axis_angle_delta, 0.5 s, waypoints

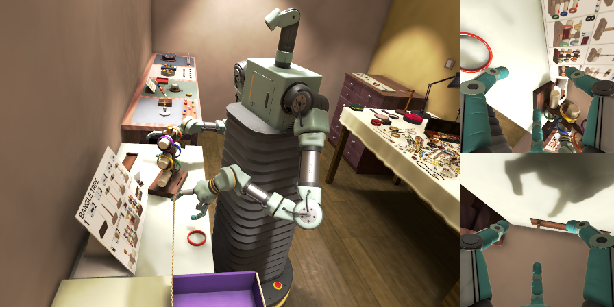R 393 -471 88, 62 -45 -64, 71 67 21, 104, tips 0 -60 147, 52 30 147, -52 30 147. L 427 92 139, 46 -50 -73, 84 0 54, 103, tips 0 60 147, 52 -30 147, -52 -30 147. Base. Camera 768 931 890, -45 -74 -49, -88 46 11

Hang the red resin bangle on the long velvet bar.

right position: 0.0 0.0 0.0; rotation: -0.87 0.42 -0.25 0.1; gripper: 10.4; thumb: 0.0 0.0 0.0; index: 0.0 0.0 0.0; middle: 0.0 0.0 0.0
left position: -2.7 7.1 -5.3; rotation: 0.62 -0.71 -0.35 27.1; gripper: 10.4; thumb: 0.0 0.0 0.0; index: 0.0 0.0 0.0; middle: 0.0 0.0 0.0
base: 0.0 0.0 0.0
